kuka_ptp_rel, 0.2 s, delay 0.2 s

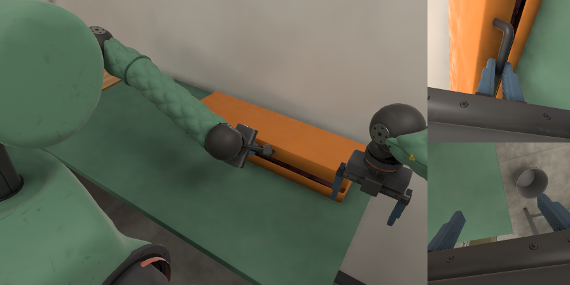R joints 110 71 -105 132 -83 89 -120, 559 -330 160, 0 0 -100, 0 -100 0, 110. L joints 91 31 -104 130 31 -92 15, 673 -1 83, 78 1 -63, -63 0 -78, 12. Torso joints 547. Camera -16 -333 714, 64 44 -63, 57 -82 1

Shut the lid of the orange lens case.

L: PTP_REL {A1 -0.12, A2 0.01, A3 -0.08, A4 0.02, A5 -0.34, A6 -0.12, A7 0.21}
L: GRIP(8.1)
